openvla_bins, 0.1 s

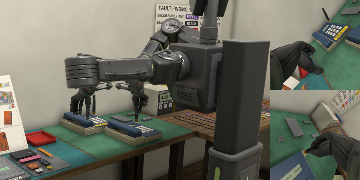R 11 99 1673, -4 97 23, 33 -21 92, 5, tips 11 30 105, 20 50 106, 5 47 105, -8 35 48, -18 34 44. L -210 99 1451, -5 98 21, 56 20 -80, 60, tips 12 -3 105, 17 -75 105, 4 -76 106, -11 -76 102, -22 -76 91. Base. Camera 526, 5 -98 -21

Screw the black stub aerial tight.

128 128 128 128 123 127 0 128 126 128 128 128 128 128 129 128 128 128 128 128 129 128 128 128 128 128 128 128 191 128 128 128 128 128 128 128 128 128 128 128 128 128 128 128 128 128 128
